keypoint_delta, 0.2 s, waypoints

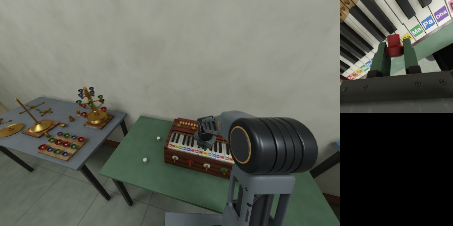R 189 575 435, 12 98 12, 71 0 -70, 25. Base. Camera 792, 0 62 79, 100 0 0

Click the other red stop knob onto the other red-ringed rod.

R446512450551490505522484549 B500500500
